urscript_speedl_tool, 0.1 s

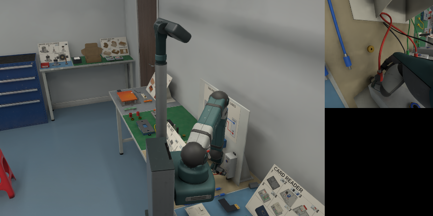R 377 1152 1396, 64 77 -4, -47 44 77, 1, tips 20 35 105, 19 57 106, 6 45 63. Base. Camera 2063, 0 44 90, 100 0 0

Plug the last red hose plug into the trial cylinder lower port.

speedl(in_tool([-0.013, -0.001, 0.009, 0.00, 0.00, 0.00]), a=5)
rq_move(255)
set_thumb([0.000, 0.000, 0.000])
set_index([0.000, 0.000, 0.000])
set_middle([0.000, 0.000, 0.000])
set_base([0.000, 0.000, 0.00])
